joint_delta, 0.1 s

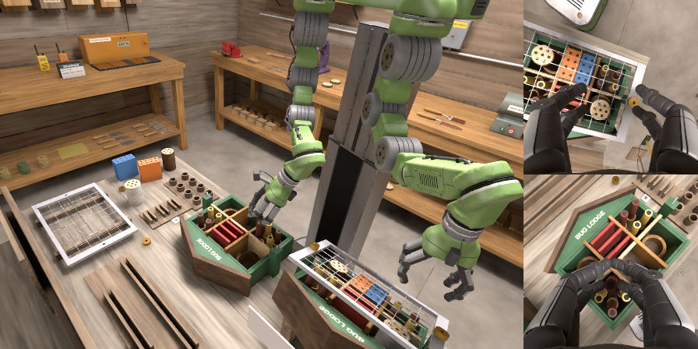R joints -55 6 37 61 107 123 -54, 457 117 970, 43 -25 -87, -51 -86 0, 0, tips 18 -6 146, 18 7 146, -18 16 146, -18 -17 146. L joints 59 -16 75 60 75 -165 -41, 289 541 1061, 0 0 -100, -54 84 0, 70, tips 19 43 147, 18 -43 147, -18 -43 147, -18 43 147. Torso joints 834. Base. Camera 823 662 1581, -46 -67 -57, -85 52 7

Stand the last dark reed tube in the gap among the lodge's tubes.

R499498495502504494508500t500503499i500497499m500496499r500504499 Lt500500500i500500500m500500500r500500500 B500500500
